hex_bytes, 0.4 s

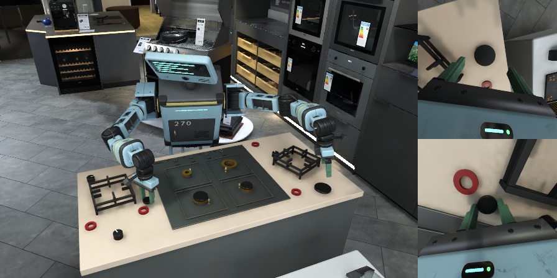R -271 923 1106, -1 100 0, -81 -1 58, 43. L 520 815 1187, 20 98 -3, -11 -1 -99, 95. Base. Camera 1812, 0 49 87, 100 0 0

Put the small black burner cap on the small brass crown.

7F97F77A8800800800B547FF80185080080080023A800800800
